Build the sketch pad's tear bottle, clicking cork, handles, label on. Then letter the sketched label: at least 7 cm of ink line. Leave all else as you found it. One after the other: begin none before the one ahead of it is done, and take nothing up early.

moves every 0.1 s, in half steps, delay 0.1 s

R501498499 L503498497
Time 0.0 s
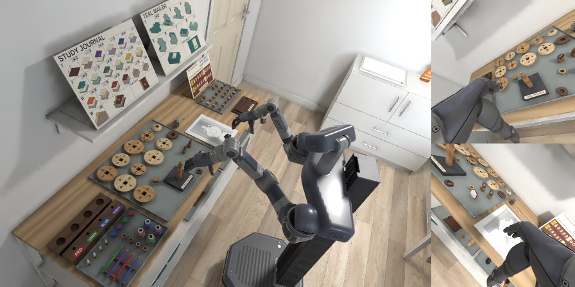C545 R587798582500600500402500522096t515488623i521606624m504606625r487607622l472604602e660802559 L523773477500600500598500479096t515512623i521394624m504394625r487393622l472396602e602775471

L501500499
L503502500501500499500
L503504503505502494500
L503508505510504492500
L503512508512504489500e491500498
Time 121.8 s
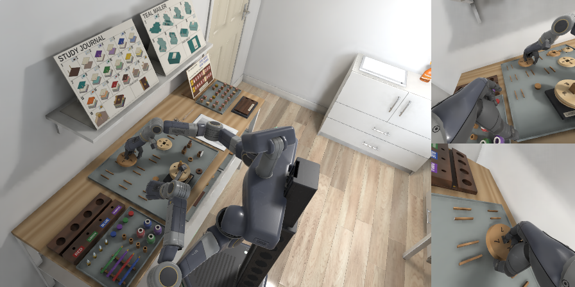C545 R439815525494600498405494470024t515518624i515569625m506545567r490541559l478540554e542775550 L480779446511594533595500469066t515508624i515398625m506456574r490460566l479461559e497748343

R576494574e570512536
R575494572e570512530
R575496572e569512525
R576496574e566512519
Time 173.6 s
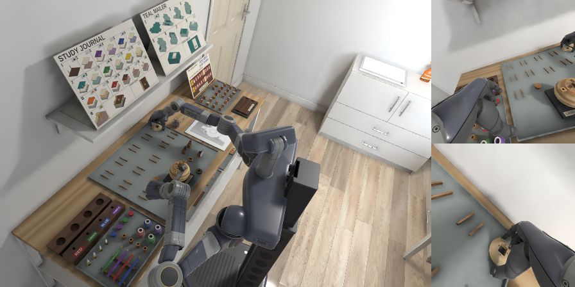C545 R460824596499600501405499531043t515506624i515584625m506544574r490540566l479539560e557772560 L480779446511594532595500468059t515503624i515403626m506456574r490459566l479460559e497747343

Ri500495500
Rt500502500i500497500
Rt500504500i500496500m500500497r500500497l500500498
Rt500505500i500496500
Rm500500497r500500497l500500497
Ri500495500m500500497r500500497
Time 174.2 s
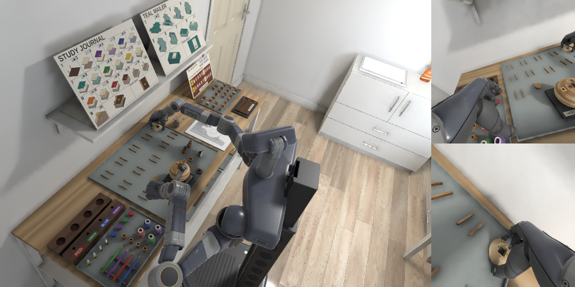C545 R459824596499600501405499531040t515508624i515581625m506544572r490540564l479539558e557772560 L480779446511594532595500468059t515503624i515403626m506456574r490459566l479460559e497747343

Rm500500497l501501498
R501496499
R504482496
R507466490e508480510
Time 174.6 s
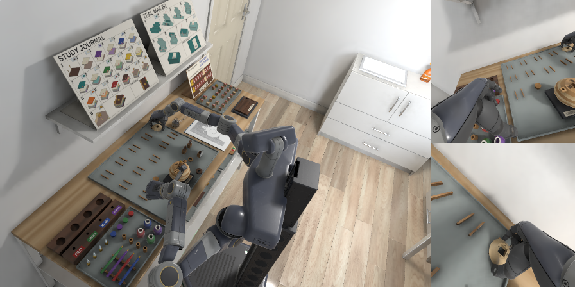C545 R460823596499600501405499531039t515508624i515581625m506544569r490540562l479540556e557772560 L480779446511594532595500468059t515503624i515403626m506456574r490459566l479460559e497747343

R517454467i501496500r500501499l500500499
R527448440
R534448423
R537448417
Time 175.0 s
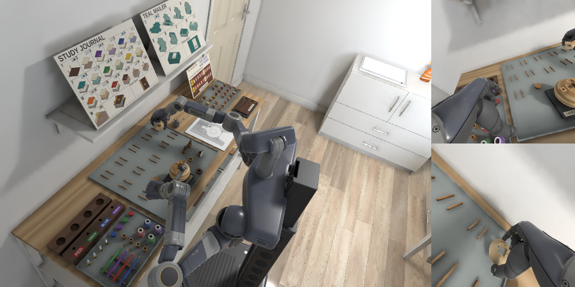C545 R463813587498600501405498531039t515508624i515581626m506544569r490541561l479540555e564768563 L480779446511594532595500468059t515503624i515403626m506456574r490459566l479460559e497747343

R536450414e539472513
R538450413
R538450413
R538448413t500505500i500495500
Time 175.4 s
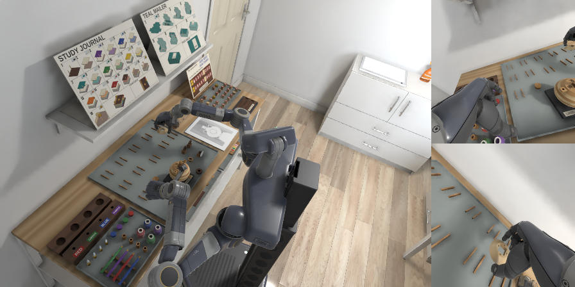C545 R471803569498600501405498531036t515510624i515579625m506544569r490541561l479540555e574763566 L480779446511594532595500468059t515503624i515403626m506456574r490459566l479460559e497747343

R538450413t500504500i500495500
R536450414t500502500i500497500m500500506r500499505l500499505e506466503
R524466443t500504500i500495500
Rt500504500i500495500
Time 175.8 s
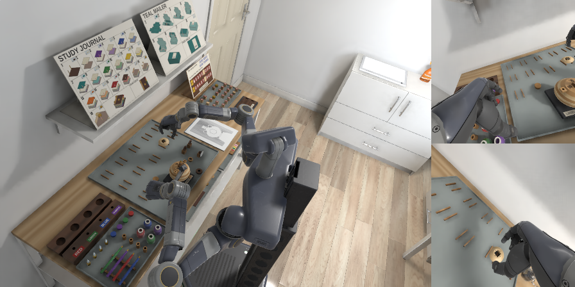C545 R479792551498600501405498531029t515514624i515574625m506543571r490540563l479539557e578758567 L480779446511594532595500468059t515503624i515403626m506456574r490459566l479460559e497747343

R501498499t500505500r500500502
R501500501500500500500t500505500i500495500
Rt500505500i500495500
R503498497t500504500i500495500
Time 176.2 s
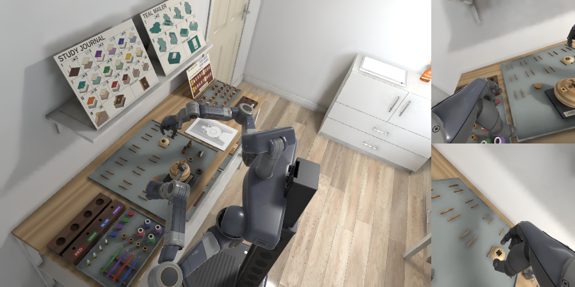C545 R479792550499600501405498531021t515520624i516568626m506543574r490540566l478539560e579756567 L480779446511594532595500468059t515503624i515403626m506456574r490459566l479460559e497747343

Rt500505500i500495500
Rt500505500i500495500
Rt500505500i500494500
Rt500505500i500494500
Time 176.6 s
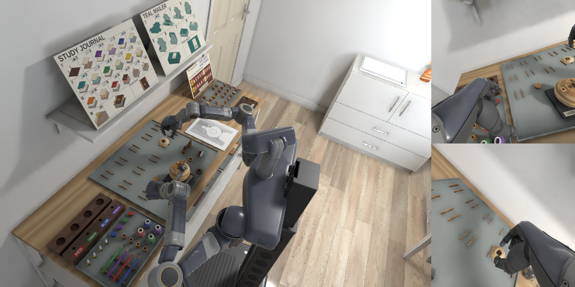C545 R479792550499600501405498531013t515525624i516562626m506544574r490540566l478539560e579756567 L480779446511594532595500468059t515503624i515403626m506456574r490459566l479460559e497747343

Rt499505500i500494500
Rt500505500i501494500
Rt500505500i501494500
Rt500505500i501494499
